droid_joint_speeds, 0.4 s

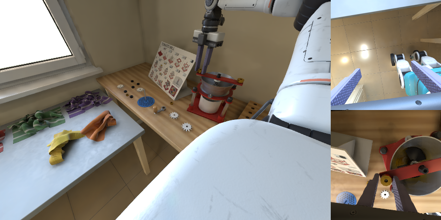R joints -12 122 3 71 124 -90 87, 392 -593 228, 0 0 -100, -98 19 0, 35. L joints 3 125 39 123 -37 98 -130, 257 271 308, 0 0 -100, 0 -100 0, 128. Torso joints 393. Base. Head -46 43. Camera 128 -59 468, 51 -52 -68, -72 -70 0

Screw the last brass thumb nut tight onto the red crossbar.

[-0.04, -0.17, 0.28, -0.01, -0.24, -0.16, -2.05, 0.73, 0.00, 0.00, 0.00, -0.01, 0.00, 0.00, 0.00, 0.00, -0.002, 0.000, 0.000, 0.000, 0.00, 0.00]
